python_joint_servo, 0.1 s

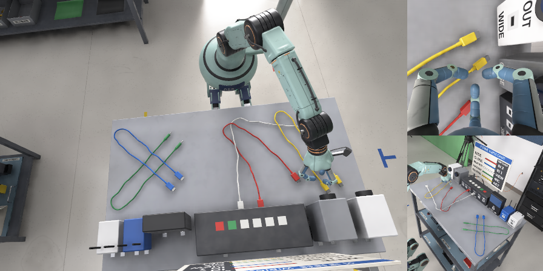R joints -18 21 76 0 37 51, 666 218 27, 49 23 -84, 75 -60 27, 28, tips 0 -22 132, 19 11 132, -19 11 132. Torso joints 20. Base. Camera 832 -162 948, -39 -2 -92, 10 99 -7
arm.servo_j([-0.317, 0.371, 1.332, 0.008, 0.644, 0.884])
arm.gripper.move(0.028)
arm.move_thumb(0.000, -0.022, 0.132)
arm.move_index(0.019, 0.011, 0.132)
arm.move_middle(-0.019, 0.011, 0.132)
torso.move(0.020)
base.move(0.000, 0.000, 0.000)

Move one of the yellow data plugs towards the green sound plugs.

arm.servo_j([-0.319, 0.378, 1.325, 0.001, 0.643, 0.896])
arm.gripper.move(0.025)
arm.move_thumb(0.000, -0.020, 0.132)
arm.move_index(0.016, 0.009, 0.131)
arm.move_middle(-0.016, 0.009, 0.131)
